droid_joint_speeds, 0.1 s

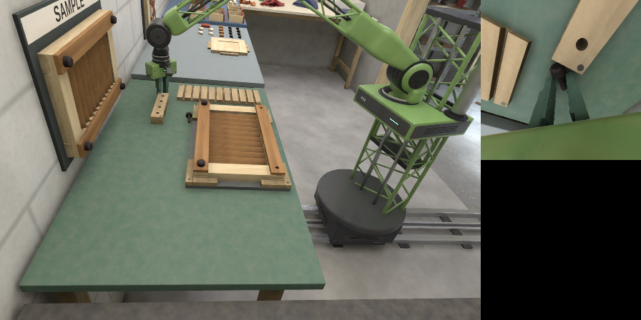R joints 13 59 67 0 53 48, 1049 -221 3, 0 0 -100, 87 49 0, 19. Torso joints 608. Base. Camera 1161 936 564, -31 -74 -60, -94 31 11

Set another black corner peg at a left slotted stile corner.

[0.00, 0.01, 0.00, 0.00, 0.00, 0.00, 0.82, -0.001, 0.000, 0.000, 0.00]
